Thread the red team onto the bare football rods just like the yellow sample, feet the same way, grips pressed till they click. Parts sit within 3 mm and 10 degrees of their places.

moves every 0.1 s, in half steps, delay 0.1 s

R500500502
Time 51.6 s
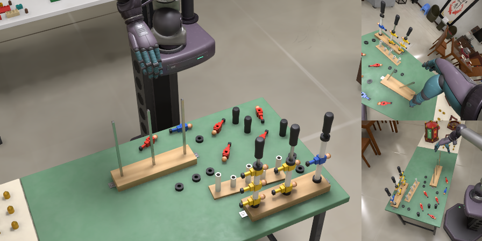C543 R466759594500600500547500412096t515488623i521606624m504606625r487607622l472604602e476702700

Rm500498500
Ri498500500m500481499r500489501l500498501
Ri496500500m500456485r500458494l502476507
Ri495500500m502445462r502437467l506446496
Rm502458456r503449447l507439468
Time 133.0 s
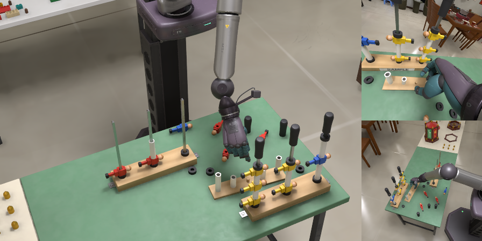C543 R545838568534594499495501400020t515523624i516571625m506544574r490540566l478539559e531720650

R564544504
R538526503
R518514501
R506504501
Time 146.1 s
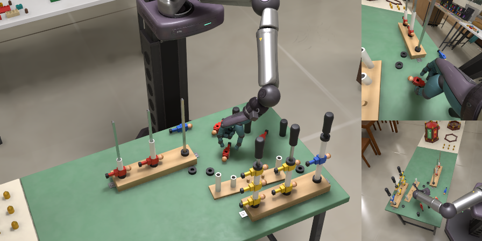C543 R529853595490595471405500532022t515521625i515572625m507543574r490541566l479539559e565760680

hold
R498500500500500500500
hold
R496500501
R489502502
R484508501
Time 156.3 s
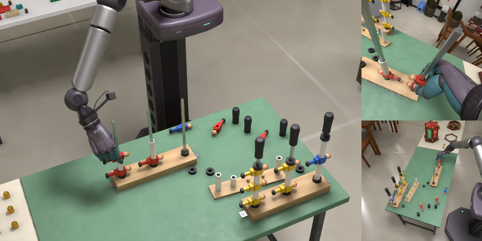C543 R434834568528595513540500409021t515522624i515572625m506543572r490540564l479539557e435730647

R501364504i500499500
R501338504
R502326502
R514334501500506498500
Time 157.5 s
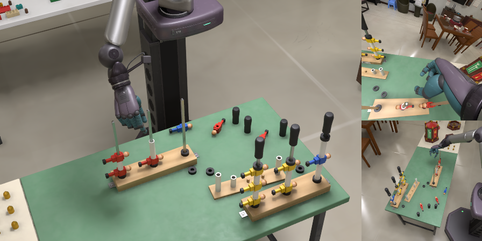C543 R462797563534594500501500400019t515523624i515571625m506543574r490540566l479539559e459695658

R659572486499566496500
R653582485498564498500
R647594486498562498500
R637602486498558498500e580574427
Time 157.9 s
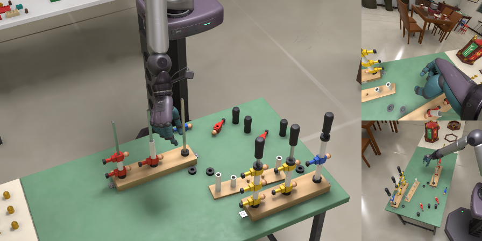C543 R488808559535593487464501407019t515523624i515571625m506543574r490540566l479539559e472696652

R624610488496554497500e576592426
R605608491496546499500
R587598493498536500500
R564578495498526500500
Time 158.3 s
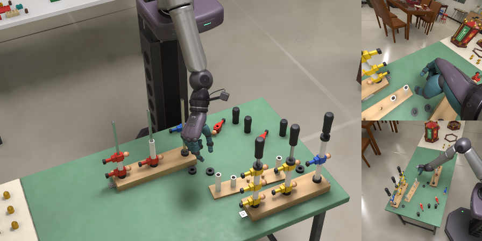C543 R509826556531592476438501422019t515523624i515571625m506543574r490540566l479539559e485709641

R543556498498518500500
R524536500
hold
R504506501500502500500
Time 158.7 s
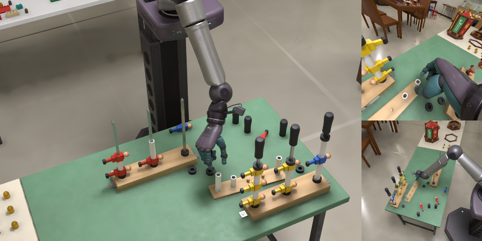C543 R518836555527592472429500430019t515523624i515571625m506543574r490540566l479539559e493719636

hold
hold
hold
R494502497
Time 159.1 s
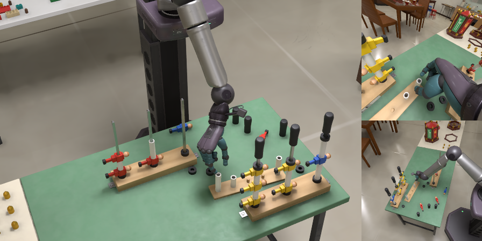C543 R518837555527592472428500431019t515523624i515571625m506543574r490540566l479539559e493720635

R489508492
R488518490
R489530492
R494544497
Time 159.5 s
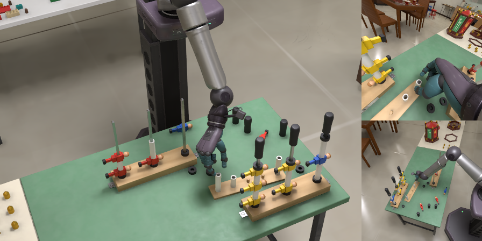C543 R517839554527592472428500431019t515523624i515571625m506543574r490540566l479539559e493722635

R498554500
R500558500
R500560502t500505500i500495500
R498548502
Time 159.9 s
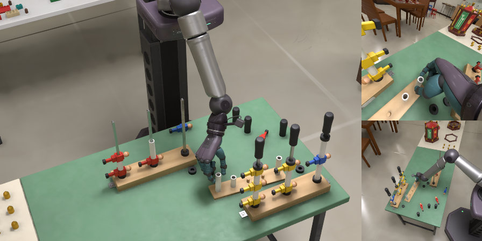C543 R517848553527592472428500430019t515523624i515571625m506543574r490540566l479539559e494728632

R498530502i500495500
R498514502t500504500i500495500
Rt500504500i500495500
Ri500495500
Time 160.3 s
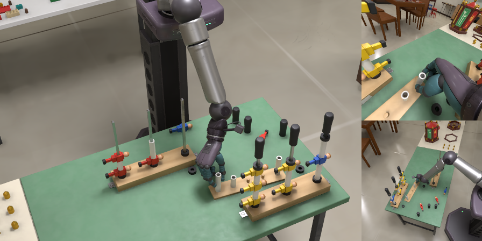C543 R517853553527592472428500431010t515529624i515565626m506543574r490540566l479539559e495733630

Rt499504500i500495500
R500498502t499500500i500498500
Rt500506498i501493498m500500499
Rt502512496i502488495m500500497r500500497l500500497
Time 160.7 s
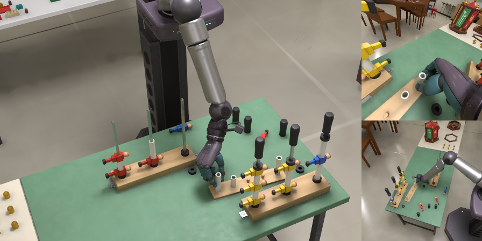C543 R517853553527592472428500431007t515530625i515562626m506543574r490540566l479539559e495733630

Rt503517494i503484494l501500497
Rt502517495m500500497
Rm500500497r500500497l501501498
Rm500500497l501500498
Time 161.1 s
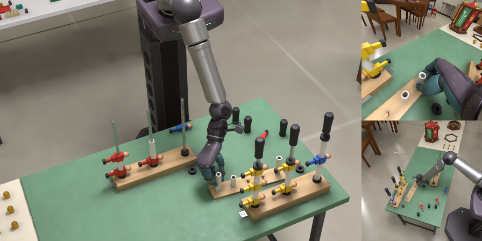C543 R517853553527592472428500431005t515532624i516560625m506543571r490540563l479539557e495733630

Rm500500497r500500497l500500498
R498498502m500500497r500500497l500500498
R496498501
Rt503516495m500500497r499501497l500501498
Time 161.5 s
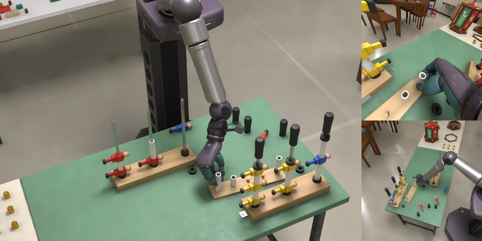C543 R517853553527592472428500430005t515532624i516560625m506544567r491540559l479540554e495733630

hold
hold
Rm500501498r500501499l500501499
hold
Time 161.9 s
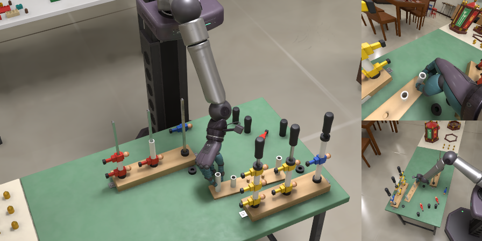C543 R516853553527592472428500430005t515532624i516560625m506544564r490541557l478541552e495733630

R500486502
R500466502r500502499
R497436506500502500500
R491406517500506500500
R480380533500514500500
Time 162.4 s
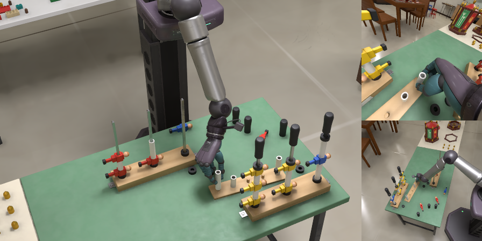C543 R516849553527592472428500431005t515532624i516560625m506545563r490543556l478542551e494730631

R468362553500522500500
R459352570500528500500
R455348579500532500500
R453346581500534500500
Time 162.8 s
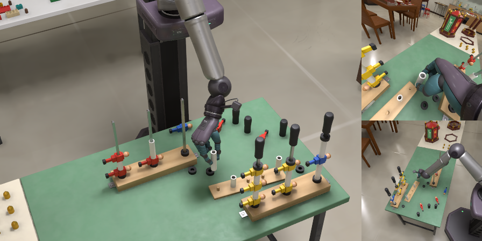C543 R512829560524592469421500438005t515532624i516560625m506545563r490543556l478542551e491712640

R452346583502534500500
R452346583502534500500
R450350586502536500500
R446360594502538500500
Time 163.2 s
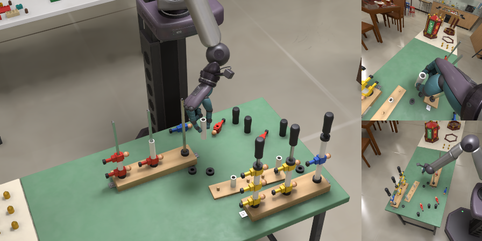C543 R504804572518592465411500454005t515532624i516560625m506545563r490543556l478542551e487692656

R441376603502542498500
R440402605502544500500
R441432599500542500500
R452462585500536500500
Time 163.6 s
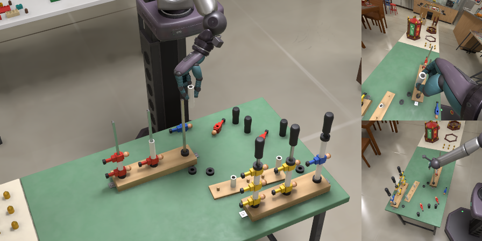C543 R495783587510592462403500475005t515532624i516560625m506545563r490543556l478542551e484679675

R462482564500528500500t504516495
R474494542502518500500
R484498521502510500500
R492498509
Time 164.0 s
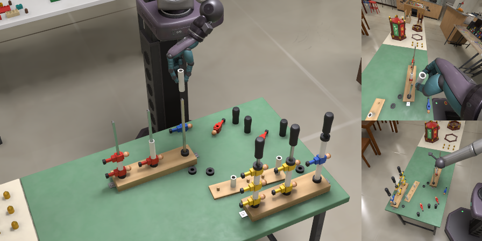C543 R489779599503592460400500491005t517532624i516560625m506545563r490543556l478542551e484675684

hold
hold
hold
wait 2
R501502486
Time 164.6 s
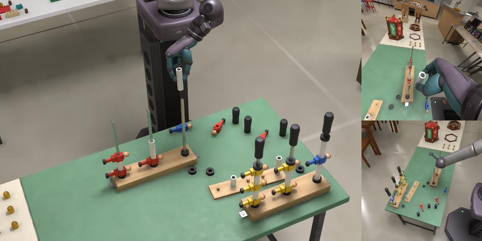C543 R488778600502592461400500493005t517532624i516560625m506545563r490543556l478542551e484675685

R503504472
R502508464t501516495
R502512468
R502514478
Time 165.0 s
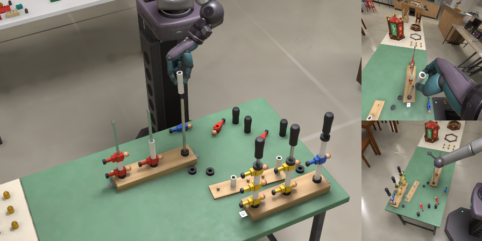C543 R488779595502592461400500493005t517532624i516560625m506545563r490543556l478542551e484677681

R502518490
R500518498
R500520502
R498522502
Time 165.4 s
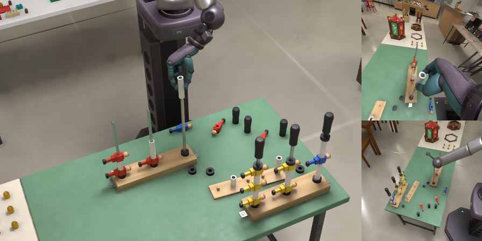C543 R489782593503592461400500493005t517532624i516560625m506545563r490543556l478542551e484678677

R498528502
R498544502
R498566502
R498596502
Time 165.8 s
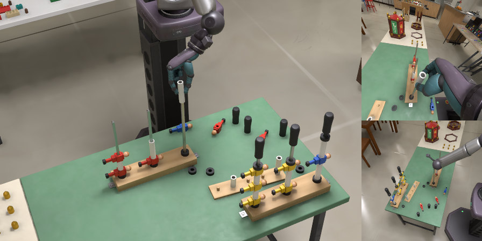C543 R489788593502592461400500493005t517532624i516560625m506545563r490543556l478542551e485680674

R498622502e512554413
R497640504
R497650504
R497654504
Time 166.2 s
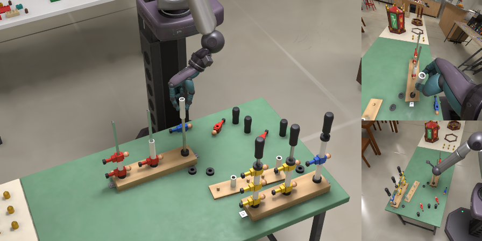C543 R489807593502592461400500493005t517532624i516560625m506545563r490543556l478542551e487687662

R497654504
R497648504
R497634504
R497610504
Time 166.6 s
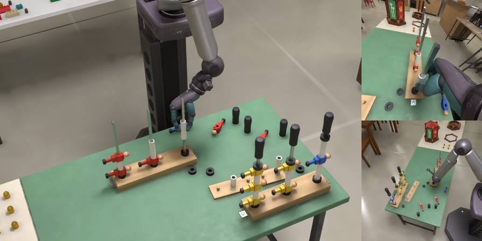C543 R489831593502592461400500493005t517532624i516560625m506545563r490543556l478542551e492702646

R497582504t500513496i501489496
R497552504t500504499i500496499
R497528504t500499500i500501500
Rt500497500i500503500
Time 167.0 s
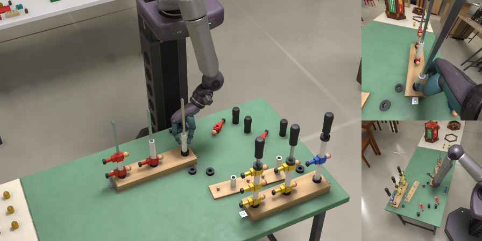C543 R489845593502592461400500493007t517531624i516560625m506545563r490543556l478542551e495715638

Rt499496500i500505500
Rt498493500i499509500m500499505r500498504l500499501
Rm500499504r500499503l501498505
Rt498497500m500501507r500498507l500499504
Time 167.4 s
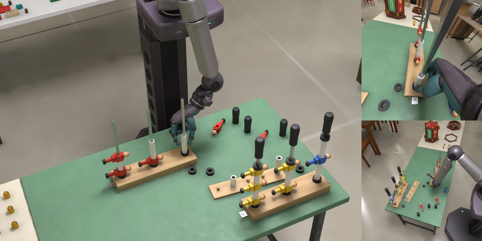C543 R488846594502592461400500493016t516525624i516567625m506544565r490542558l478541552e496716638

Rm500500506r500499504l500499503
R500482500m500500506r500500504l500500502
R500452500m500500502r500500502
R499422508m500500502r500500502l500500502
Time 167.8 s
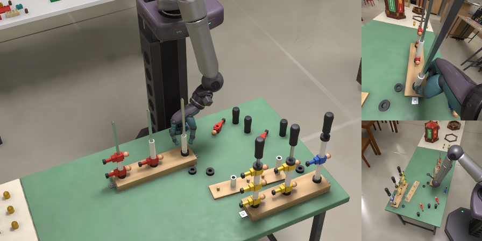C543 R489844593503592461400500493019t515523624i515570625m507544572r490541563l478540556e495716638

R496406520r500500502
R498408542r500500502l500500502
R502424567500502500500r500499501l501500501
R529456576500508500500t500498500i500502500r500499501l501500501
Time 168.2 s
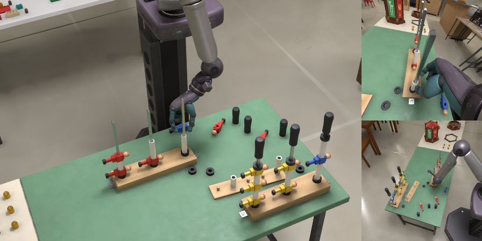C543 R488830597503592461400500493019t515523624i515570625m507544574r490541565l478540559e493704645

R571492566502518500500
R614524545504526501500l500499501
R642546526506534499500
R656558516506536499500
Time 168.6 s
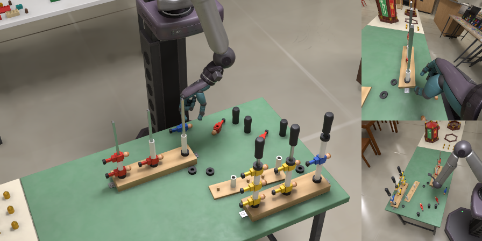C543 R500829606499592462400500503022t515521624i515572625m507544574r490540566l479539560e498701648

R661562511506538499500
R661562509506536499500
R661564509507536497500
R659562509505536497500
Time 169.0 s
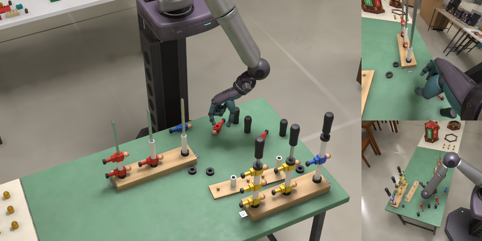C543 R526839608491594466403499523022t515521624i515572625m507544574r490540566l478539560e512716642

R655562508505536497500
R641556505505532497500
R621548504505528497500
R595536503503522496500
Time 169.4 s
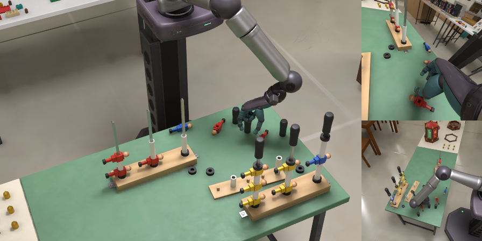C543 R550849609486595471409499542022t515521624i515572625m507544574r490540566l478539560e526736640

R567526502500516498500
R542516502500510498500
hold
hold
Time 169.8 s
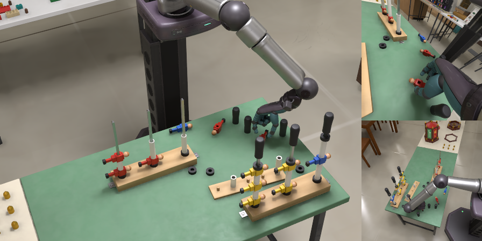C543 R561853610484595473413499550022t515521624i515572625m507544574r490540566l478539560e534749643

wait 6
R496498499
hold
hold
R491502504
R486508508
